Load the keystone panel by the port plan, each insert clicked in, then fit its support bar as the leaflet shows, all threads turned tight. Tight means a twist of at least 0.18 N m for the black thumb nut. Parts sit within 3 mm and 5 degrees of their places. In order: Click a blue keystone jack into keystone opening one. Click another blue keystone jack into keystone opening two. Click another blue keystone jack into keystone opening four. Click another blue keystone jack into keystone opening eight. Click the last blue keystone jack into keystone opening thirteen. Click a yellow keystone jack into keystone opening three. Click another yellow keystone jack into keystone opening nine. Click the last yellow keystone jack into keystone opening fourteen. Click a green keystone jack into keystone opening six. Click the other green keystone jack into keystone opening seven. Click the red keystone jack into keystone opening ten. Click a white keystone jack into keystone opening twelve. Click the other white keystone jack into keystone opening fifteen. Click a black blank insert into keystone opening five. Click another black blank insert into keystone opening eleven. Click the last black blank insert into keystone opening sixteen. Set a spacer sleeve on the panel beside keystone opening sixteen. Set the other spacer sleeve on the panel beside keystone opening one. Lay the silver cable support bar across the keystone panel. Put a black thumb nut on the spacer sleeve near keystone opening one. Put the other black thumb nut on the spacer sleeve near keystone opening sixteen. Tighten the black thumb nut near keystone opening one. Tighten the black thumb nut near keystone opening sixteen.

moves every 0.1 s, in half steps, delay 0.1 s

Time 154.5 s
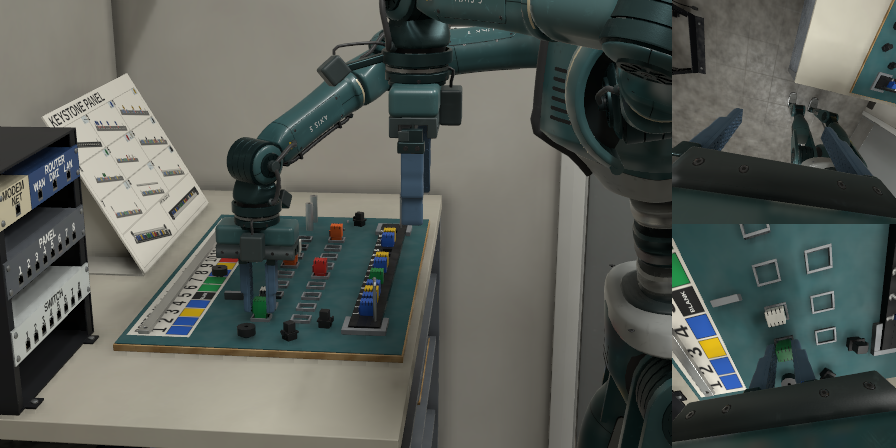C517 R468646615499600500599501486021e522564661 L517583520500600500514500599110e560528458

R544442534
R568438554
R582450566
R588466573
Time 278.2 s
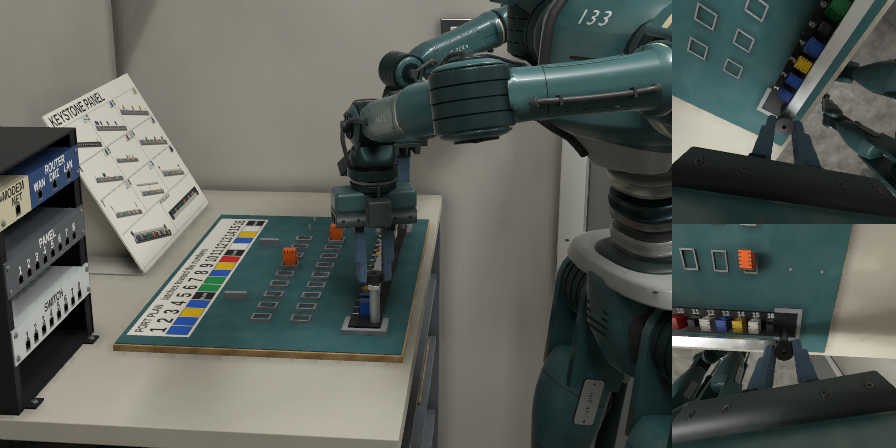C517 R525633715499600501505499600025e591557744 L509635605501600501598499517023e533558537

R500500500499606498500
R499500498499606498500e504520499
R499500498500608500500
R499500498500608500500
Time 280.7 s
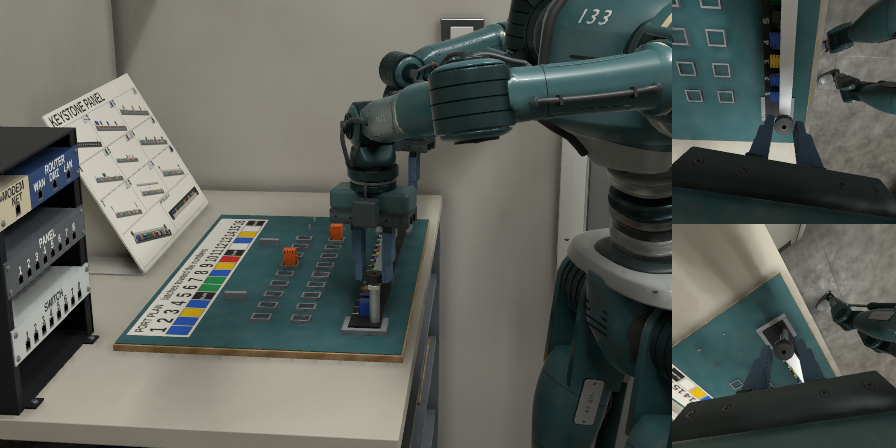C517 R525633715499600501590501456045e593565743 L509635605501600501595500468041e533558537

hold
hold
R500496500 L500496500
R500476500 L502478499
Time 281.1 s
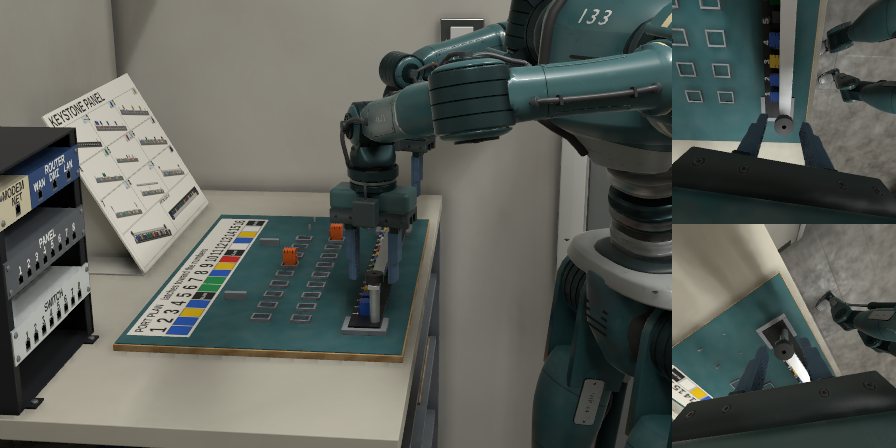C517 R525633715499600501590501456045e594565743 L509635605501600501595500468045e533558537

R504452499e511504496 L506454498
R526426496e536506489 L528426495e507452483
R549408491e555506481 L549410491
R553414489 L553414489498500501500
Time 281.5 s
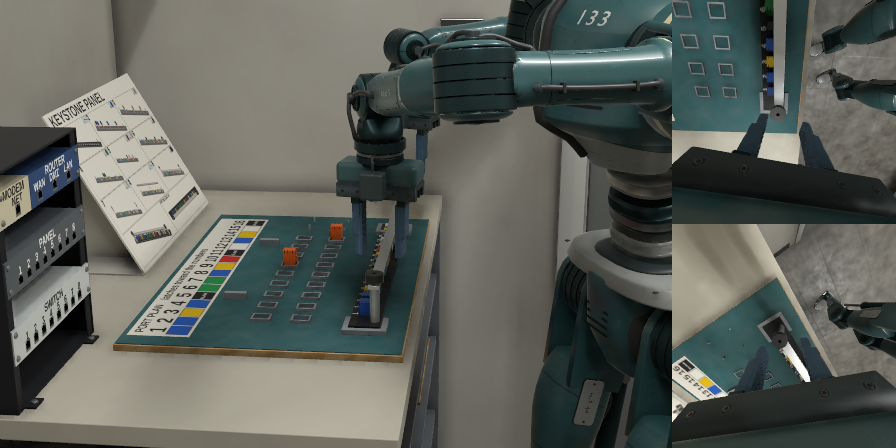C517 R530618714499600501590501456045e601565741 L514620604501600502595500468045e535549534

R544434492499500498500 L543434490
R522464497e519486494 L522464495
L506490500
hold
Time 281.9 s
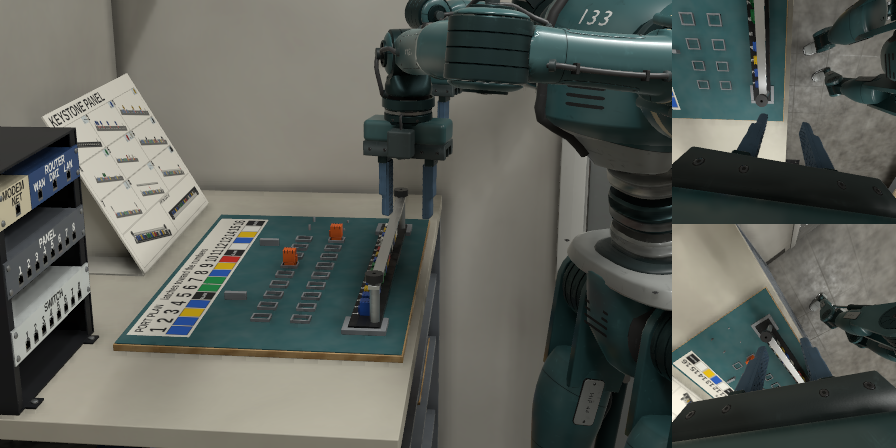C517 R536609713500600501590501455045e606564739 L520611603501600501595500468045e537544531

hold
hold
hold
hold
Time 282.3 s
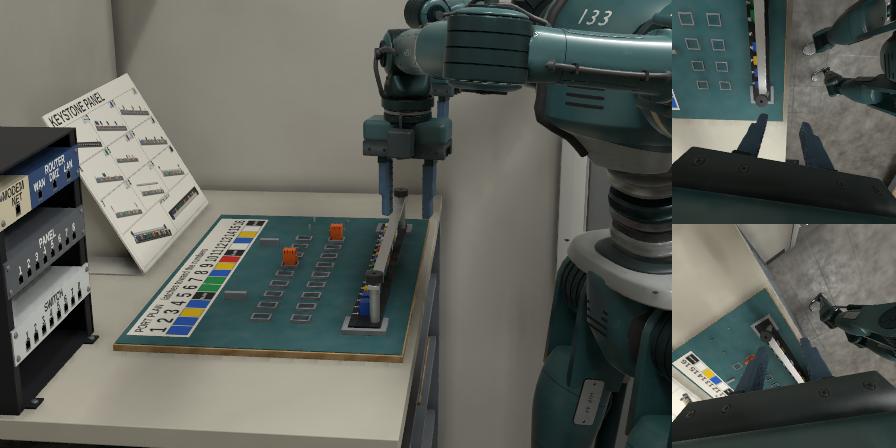C517 R536609713500600501590500455045e606564739 L520611603501600501595500468045e536544531

hold
hold
hold
hold
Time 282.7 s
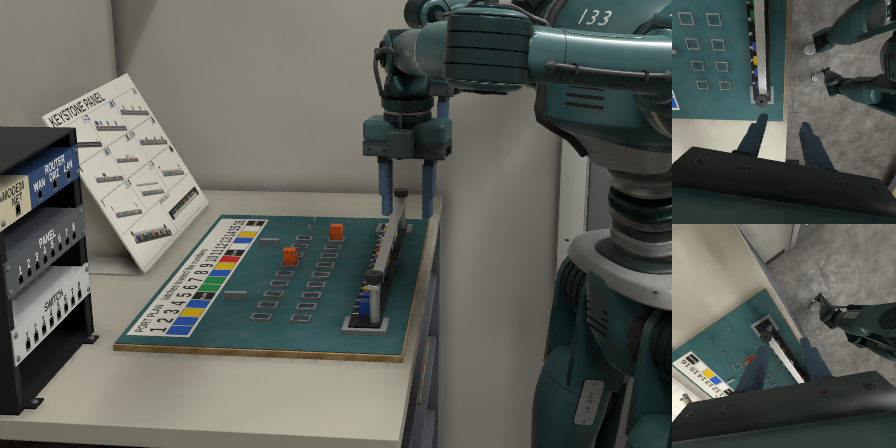C517 R536609713500600501590500455045e606564739 L520611603501600501595500468045e536544531

done
